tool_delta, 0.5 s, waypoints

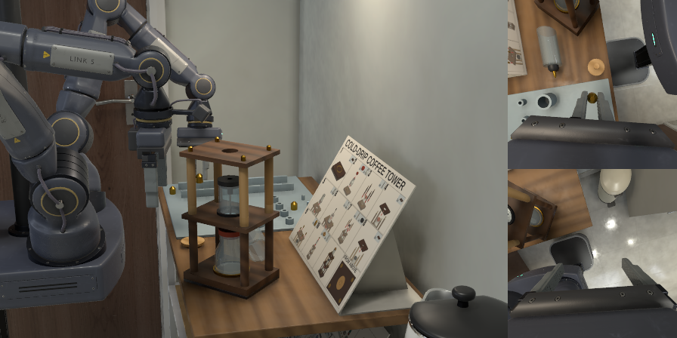R -179 418 1286, 0 100 0, -1 0 -100, 110. L -143 554 1820, -2 94 -33, -100 0 5, 18. Base. Camera 712, 0 28 96, 100 1 0

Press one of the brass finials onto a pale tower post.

R500500500 L660417423503500490491
